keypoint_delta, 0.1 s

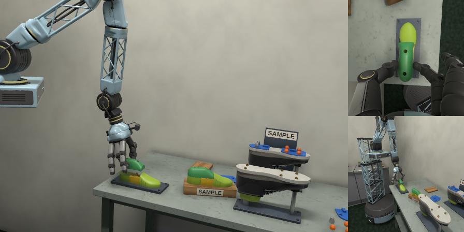R -161 527 1466, 35 93 -6, -37 8 -93, 34, tips 0 -31 175, 30 95 175, 0 27 177, -30 98 176. Camera 629, 1 21 98, 100 -7 0

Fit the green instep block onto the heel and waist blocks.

R500502500494502487505500514t500512496i500500500m500481494r500500500
